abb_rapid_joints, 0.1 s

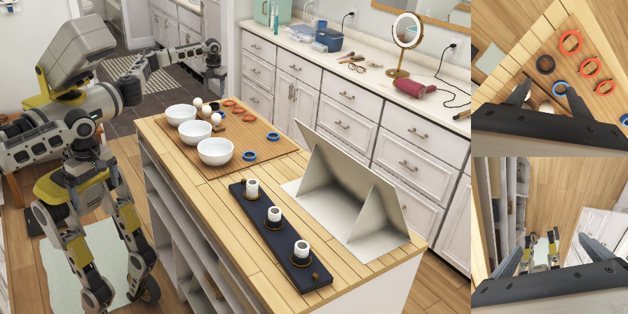R joints 110 47 -86 116 -69 100 -108, 359 -161 211, 0 0 -100, 0 -100 0, 110. L joints 91 128 -83 76 -92 98 -131, 40 705 111, 1 -1 -100, 98 20 1, 70. Torso joints 431. Base. Camera 1164 -606 881, -51 66 -55, 79 61 0
T_ROB_R: MoveAbsJ [110.4,46.5,-86.2,116.3,-68.9,100.0,-107.8], vmax, fine, tool0;
T_ROB_R: g_MoveTo 110.0;
T_ROB_L: MoveAbsJ [91.3,128.4,-83.1,76.1,-92.0,97.6,-130.9], vmax, fine, tool0;
T_ROB_L: g_MoveTo 69.7;
Set_torso [430.5];
Set_base [0.0,0.0,0.0];

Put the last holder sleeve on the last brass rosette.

T_ROB_L: MoveAbsJ [92.3,127.6,-87.3,70.5,-92.6,93.7,-135.7], vmax, fine, tool0;
